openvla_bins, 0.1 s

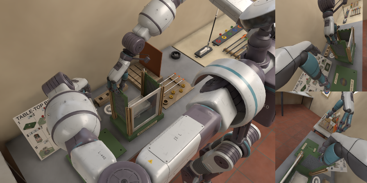R -96 -10 1201, -1 67 74, -75 48 -45, 0, tips 22 47 153, 30 67 154, 6 67 155. L -238 46 1044, 1 66 75, -6 75 -66, 119, tips 22 14 152, 30 -130 154, 6 -130 154. Base. Camera 1241, 0 -66 -75

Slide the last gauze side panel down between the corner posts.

128 138 139 128 128 128 0 128 128 128 128 128 128 128 128 128 128 128 128 128 128 128 255 128 128 128 128 128 128 128 128 128 128 128 128
